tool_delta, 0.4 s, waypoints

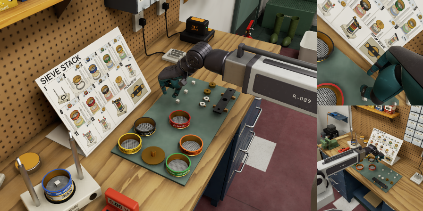R 41 693 905, 8 99 11, -85 0 52, 10, tips 15 27 122, 15 67 123, 6 36 87, -9 31 78, -18 32 71. Base. Camera 794, 0 64 77, 100 0 0

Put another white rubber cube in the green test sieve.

R433490553500499496501t500500500i500500500m500500500r500500500l500500501
